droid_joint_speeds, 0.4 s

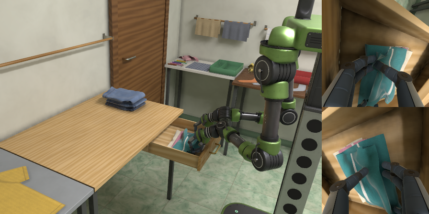R joints -24 -19 111 -39 -43 -130, 460 -125 745, 34 0 -94, -93 15 -34, 30, tips 0 -24 145, 12 23 147, -12 23 147. L joints -43 -16 105 -58 -54 -105, 437 43 736, 41 0 -91, 90 17 41, 0, tips 0 6 142, 12 -6 145, -12 -7 145. Torso joints 582. Base. Camera -6 1398 1631, 40 -82 -41, -89 -46 5

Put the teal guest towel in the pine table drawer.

[-0.03, -0.06, -0.10, -0.34, 0.20, 0.38, 0.76, 0.000, 0.000, 0.000, 0.000, 0.000, 0.000, 0.000, 0.000, 0.000, 0.00, 0.00, 0.00, 0.00, 0.00, 0.00, 1.00, 0.000, 0.000, 0.000, 0.000, 0.000, 0.000, 0.000, 0.000, 0.000, 0.000, 0.000, 0.000, 0.000]
